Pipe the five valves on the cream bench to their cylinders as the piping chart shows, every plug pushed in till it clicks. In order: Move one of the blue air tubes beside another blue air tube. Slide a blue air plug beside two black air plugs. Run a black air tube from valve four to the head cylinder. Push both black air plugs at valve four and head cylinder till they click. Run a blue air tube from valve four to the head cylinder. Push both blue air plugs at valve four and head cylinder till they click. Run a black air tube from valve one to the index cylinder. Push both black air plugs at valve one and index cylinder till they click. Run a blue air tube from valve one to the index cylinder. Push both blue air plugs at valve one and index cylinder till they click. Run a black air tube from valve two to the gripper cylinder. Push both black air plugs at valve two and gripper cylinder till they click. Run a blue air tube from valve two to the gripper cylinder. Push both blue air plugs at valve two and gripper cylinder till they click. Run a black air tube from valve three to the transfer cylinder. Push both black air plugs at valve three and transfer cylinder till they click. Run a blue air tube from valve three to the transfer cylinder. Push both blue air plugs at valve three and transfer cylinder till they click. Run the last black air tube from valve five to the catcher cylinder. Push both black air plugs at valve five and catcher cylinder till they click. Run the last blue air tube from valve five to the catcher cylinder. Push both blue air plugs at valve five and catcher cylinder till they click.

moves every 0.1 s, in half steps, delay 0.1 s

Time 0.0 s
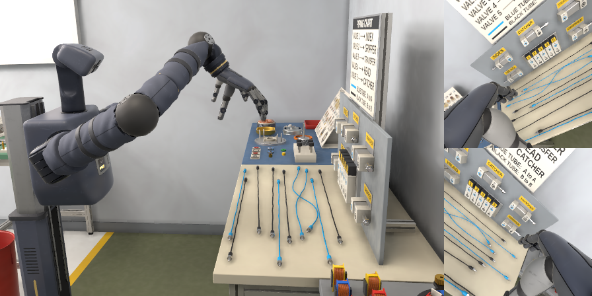C515 R510559552500600500600500498096t515488623i521606624m504606625r487607622l472604602e449545488 L503562656500600500400500502096t515512623i521394624m504394625r487393622l472396602e432559705

hold
Lm500502500
Li498500500m500519499r500511501l500502501
Li496500500m500544485r500542494l502524507
Li495500500m501555462r502563467l506554496
Lm502541456r503551448l507561468
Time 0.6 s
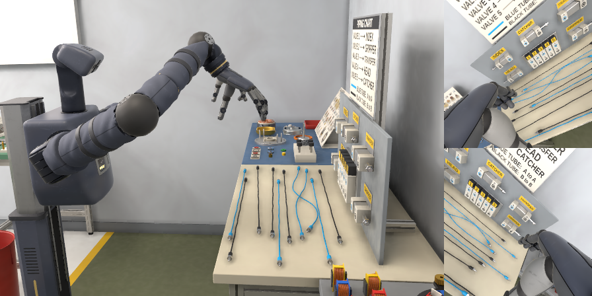C515 R510559552500600500600500498096t515488623i521606624m504606625r487607622l472604602e449545488 L503562656500600500400500502086t515512623i518395624m504428617r487423620l473411608e432559705

Li498500500m502518469l505539455
Lm501504487l501511465
Lm500501494l500499484
Lm500500496r500499495l500499494
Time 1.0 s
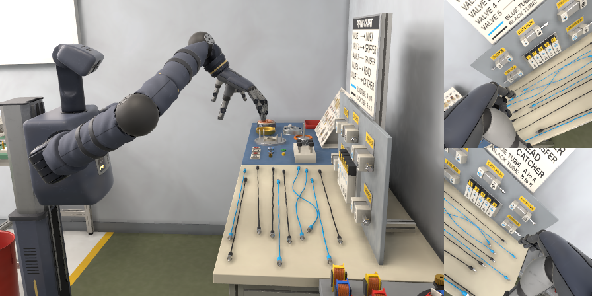C515 R510559552500600500600500498096t515488623i521606624m504606625r487607622l472604602e449545488 L503562656500600500400500502072t515512623i515395624m506456578r490461571l478462564e432559705

Rm500498500 Lm500500497
Ri498500500m500481499r500489501l500498501
Ri496500500m500456485r500458494l502476507
Ri495500500m502445462r502437467l506446496
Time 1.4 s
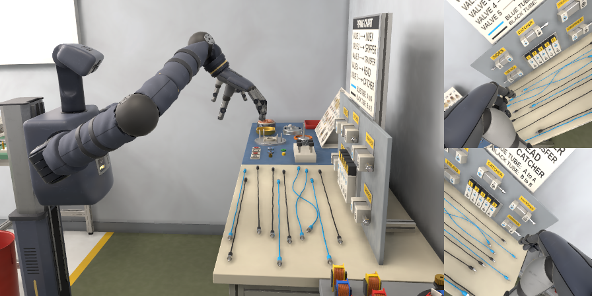C515 R510559552500600500600500498096t515488623i520606624m504594625r487599622l472602603e449545488 L503562656500600500400500502072t515512623i515394624m506456575r490460566l478461560e432559705

Rm502459456r503449447l507439468
Ri498500500m502482469r502477457l505461455
Rl501489465
Rm500499494r500500496l500500486
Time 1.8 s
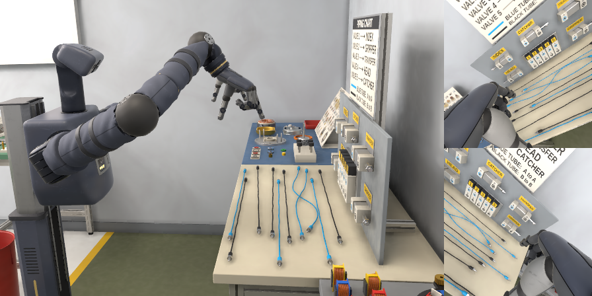C515 R510559552500600500600500498071t515488623i516605624m506544580r490539572l479537570e449545488 L503562656500600500400500502072t515512623i515394624m506456575r490460566l478461560e432559705

Rm500500495r500500498l501500497
R500496500r500500498l501500498 L500496500
R500486500r500500498e500486500 L500484500e500486500
R500470500r500500498e500470500 L500470500e500470500
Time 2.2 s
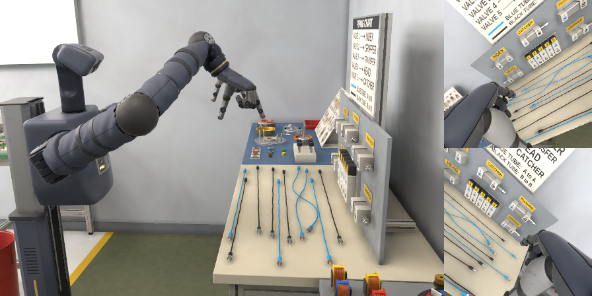C515 R510558552500600500600500498072t515488623i515605624m506543574r490539569l479538562e449545488 L503561657500600500400500502072t515512623i515394624m506456575r490460566l478461560e432559705

R498456499r500500498l500500498e500458500 L498458499e500458500
R498448499e499454502 L498448499e501454498
R497448501l500501499e499454502 L498448499e502454497
R500456500r500501499e499456502 L500456500e501458498
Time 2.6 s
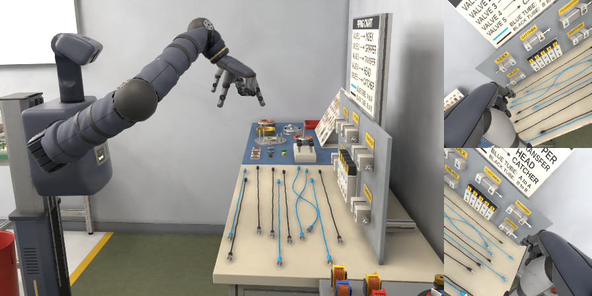C515 R510548552500600500600500498072t515488623i515605624m506543574r490539567l479538560e449537489 L503551656500600500400500502072t515512623i515394624m506456575r490460566l478461560e432551705

R500460500e500460500 L500460500e500460500
R500460500e500460500 L500460500e500460500
R500460500e500460500 L500460500e500460500
R500460500e500460500 L500460500e500460500
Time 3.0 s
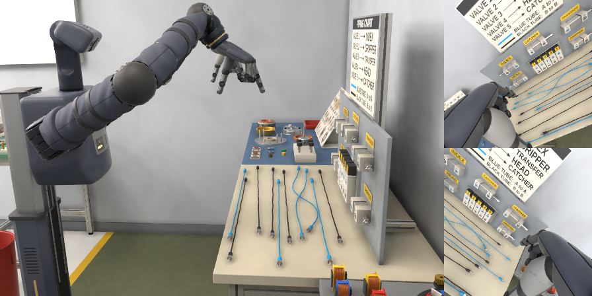C515 R510539552500600500600500498071t515488623i515605624m506543574r490540566l479539560e449528489 L503543656500600500400500502072t515512623i515394624m506456575r490460566l478461560e433542705

R500460500e500460500 L500460500e500460500
R500462500e501462498 L498462499e499460502
R500460500e501460498 L498460499e499460502
R498462499e499460497 L500462500e499460502
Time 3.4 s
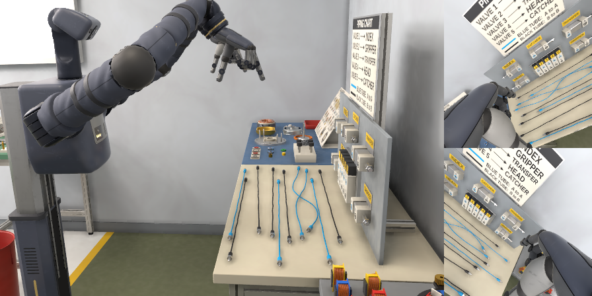C515 R510531552500600500600500498071t515488623i515605624m506543574r490540566l479539560e449519489 L503534656500600500400500502072t515512623i515394624m506456575r490460566l478461560e433533705

R498472499e500466496 L500472500e497466505
Re500482496
hold
hold
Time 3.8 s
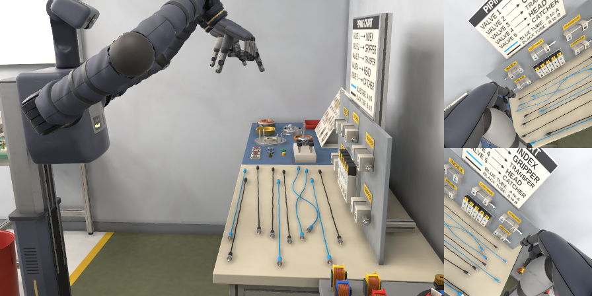C515 R509526552500600500600500498072t515488623i515605624m506543574r490540566l479539560e449512488 L503530656500600500400500502072t515512623i515394624m506456575r490460566l478461560e432526705

hold
hold
Rt500503501i500497501 L495512497504506498500t500497501i500503501
Rt500511501i500489501 L493530493507514497500t500489501i500511501
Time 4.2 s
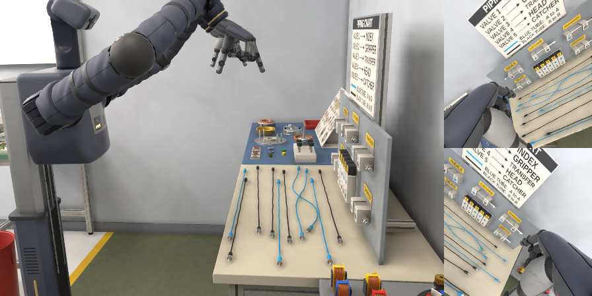C515 R510526552500600500600500498071t515488623i515605624m506543574r490540566l479539560e449512488 L503530656500600500400500503072t515512623i515395624m506456575r490460566l478461560e432526705

R500498500t500511501i500489501 L493550489510520495500t500489501i500511501
Rt500513500i500487500 L492562486513526494500t500487500i500513500
Rt500511500i500487500 L489572484516528493500t500489500i500513500
Rt500513500i500487500 L487576483516530493500t500487500i500513500
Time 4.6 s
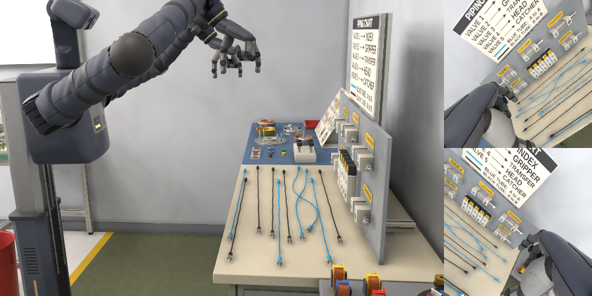C515 R510526552500600500600500498050t515502624i516590625m506543574r490540566l479539560e449512488 L501541654505600509402503519050t515498624i515410625m506456575r490460566l478461560e430531708

Rt500514500i500487500 L487578483516532493500t500486500i500513500
Rt500512500i500488500 L487578483516532493500t500488500i500512500
Rt500510500i500488500 L487578483516532493500t500490500i500512500e477524514
Rt500509500i500489500 L487578483516530493500t500491500i500511500e477522514
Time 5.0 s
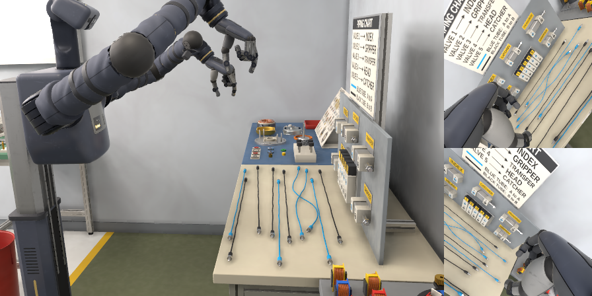C515 R510526552500600500600500498026t515517624i516574625m506543574r490540566l479539560e449512488 L499558651513597519409504542026t515483624i516426625m506457575r490460566l478461560e425538712

R500498500t500509500i500496500 L487578483516530493500t500491500i500504500e481524512
Rt500509500i499496500 L487578483516532493500t500491500i500504500e482522510
Rt500502499i500495499l500500499 L488572485514530492500t500498499i500505499l500500499
Rt501514496i502481495m500500498r500500498l500500498 L489564487513526494500t501486496i502519495m500500497r500500498l501499498
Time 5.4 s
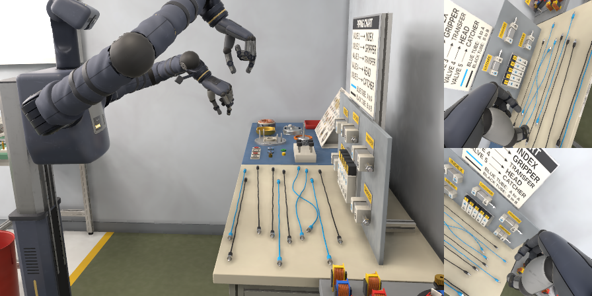C515 R510526552500600500600500498012t515528625i515566625m506543574r490540566l479539560e449512488 L497575647524594526421502562012t515472625i516434625m506457574r490460566l478461560e421543714

Rt500503499i500496499m500500501r500500499l501500500 L492550490510520495500t500496499i500503499m500500499r500500499l500500499
Rt501515496i502489496m500500499r500500498l500500499 L495536492508514495500t501484496i501511496m500500498r500500498l500500499
Rt499495502i498509503m500500501r500500501l500500501 L496520495504508498500t499505502i498491503m500500502r500500501l500500501
Rt500502500i500498500m500500499r500501500l500500499 Lt500498500i500502500m500500501r499500500l501500500
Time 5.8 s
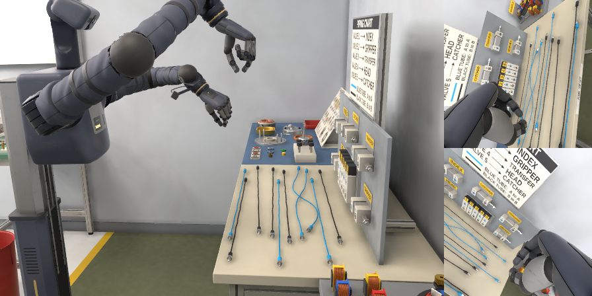C515 R510526552500600500600500498000t516538622i517554622m506543573r490540565l479539559e449512488 L495584646531591529431500572000t516461622i517446622m506457573r490460565l478461559e419546715

Rt499492503i498509503m500500501r500500501l500500501 Lt499509503i498491503r500500501l500500501
Li499495501
hold
R499500502502500501500 Lt500502500
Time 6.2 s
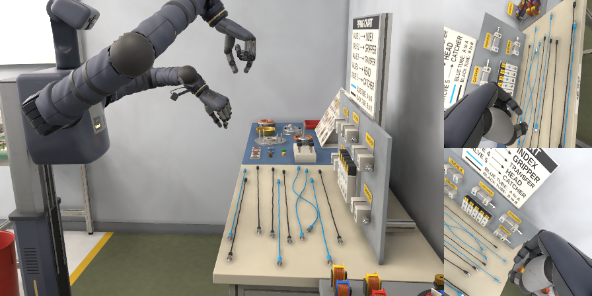C515 R510526552500600500600500498006t515532624i515562625m506543574r490540566l478539559e449512488 L495585645531591529431500572007t515469624i515438625m506456574r490460566l478461559e419547715

R496504510508500502500i500501500
R494510522517498503500
R492516533525498506500e502512492
R487520541533498511500e500514488
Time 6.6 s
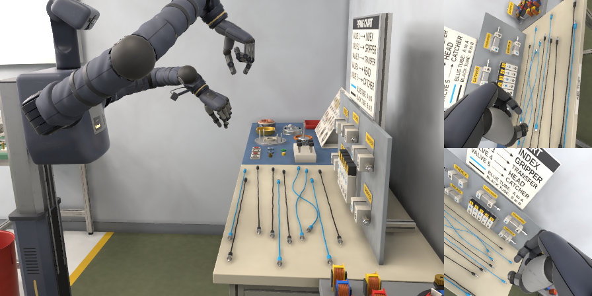C515 R509527555498600508600502499007t515531625i515563625m506543574r490540566l478539560e450514488 L495585646531591529431500572008t515470624i515437625m506456574r490460566l478461560e419547715

R479518553543500514500e502522485 L500500500
R472516560551502520500e503528483
R466510566559504527500e503532480
R457504570566504534500e502538478
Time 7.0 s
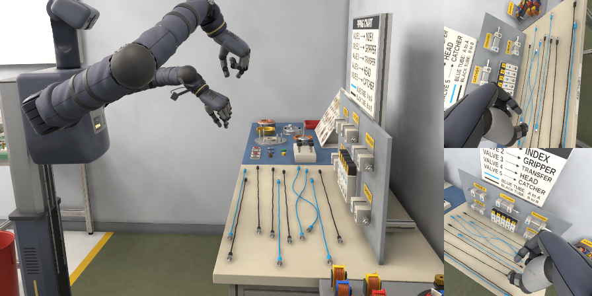C515 R504531568487591540599514500007t515530625i515563625m506543574r490540566l478539560e450518485 L495585646531591529431500572008t515470624i515437625m506456574r490460566l478461560e419546715

R450492570573508542500e498542473
R446476565578512553500e496546472
R444460557581514564500e497548475
R447446545583514575500e495552474
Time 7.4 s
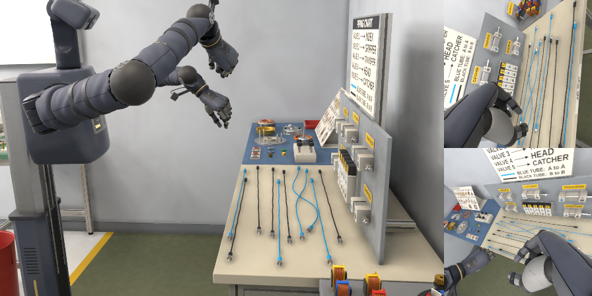C515 R492526585467549581589544510007t515530625i515563625m506543574r490540566l478539560e450526480 L495585646531591529431500572008t515470624i515437625m506456574r490460566l478461560e419547715

R456436527584516584500e490554470
R470428507584516596500e487554471
R485424486583514605500e482556468
R504426467583512609500e479556469
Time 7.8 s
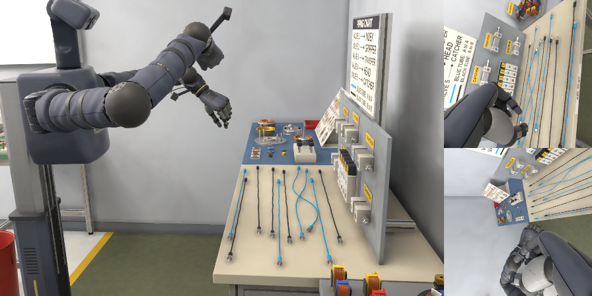C515 R484509590473471592551576539007t515530625i515563625m506543574r490540566l478539560e448537474 L495585646531591529431500572008t515470624i515437625m506456574r490460566l478461560e419547715

R527432448581512606500e477552469
R549442432577514596500e478544475
R565460418574518590500e475540475
R575484408572520589500e474540477
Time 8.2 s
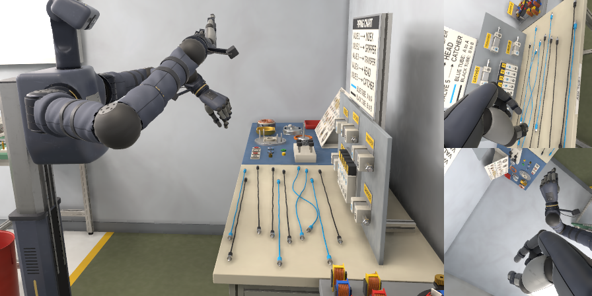C515 R493494577523422558503561580007t515530625i515563625m506543574r490540566l478539560e443546468 L495585646531591529431500572008t515470624i515437625m506456574r490460566l478461560e419546715

R581510402569522589500e472536476
R579540401563524588500
R571570403559526588500
R560590406557526587500e473530483
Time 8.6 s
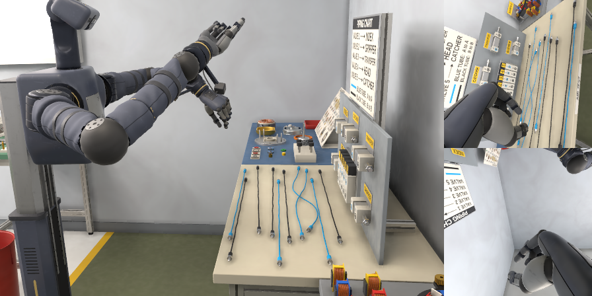C515 R512499554578439513493512599007t515530625i515563625m506543574r490540566l478539560e437553462 L495585646531591529431500572008t515470624i515437625m506456574r490460566l478461560e419547715

R546612413552526588500e471530482
R530634420546526589500e468524480
R512648427543528587500e470518484
R491652438539528585500e470514484
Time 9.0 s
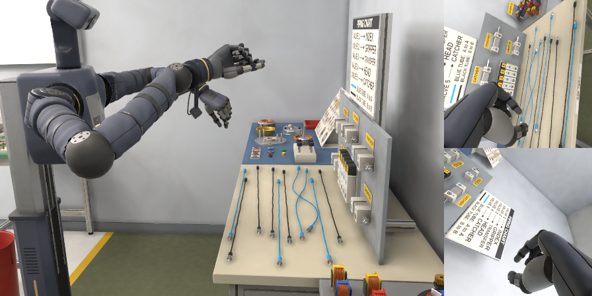C515 R521532533598509480521475595007t515530625i515563625m506543574r490540566l478539560e429560457 L495585646531591529431500572008t515470624i515437625m506456574r490460566l478461560e419547715

R473644448533526581500e472510485
R459634456527526575500e473508486
R446622462521524569500e477508491
R440604468516522562500
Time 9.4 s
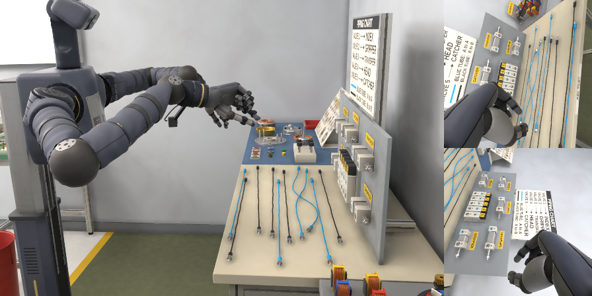C515 R514560524577558472549475583007t515530625i515563625m506543574r490540566l478539560e424562455 L495585646531591529431500572008t515470624i515437625m506456574r490460566l478461560e419547715

R438588474513520555500
R442572481510518548500
R447556484505516541500
R456544487503512533500e492506498
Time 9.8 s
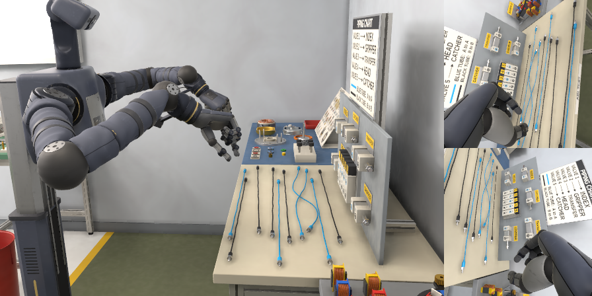C515 R500579518545584470567490573007t515530625i515563625m506543574r490540566l478539560e419562452 L495585646531591529431500572008t515470624i515437625m506456574r490460566l478461560e419547715

R466530491503508523500e492506498
R478518494501506514500e495504497
R489508495500504507500
hold
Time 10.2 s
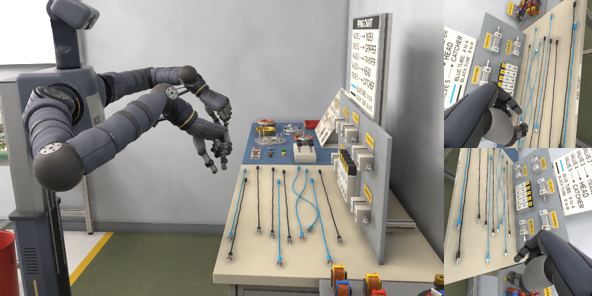C515 R493585516530590469572500569007t515530625i515563625m506543574r490540566l478539560e417563452 L495585645531591529431500572008t515470624i515437625m506456574r490460566l478461560e419547715

hold
hold
B500500503
B500500511
B500500522
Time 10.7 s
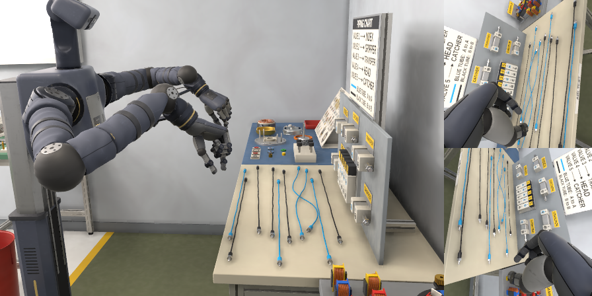C515 R493585517529591470572500569007t515530625i515563625m506543574r490540566l478539560e417563452 L495585646531591529431500572008t515470624i515437625m506456574r490460566l478461560e419546715

R501500503 B500500534
L500500504 B500500546
R500498504 B500500556
R500498504 L498500503 B500500563
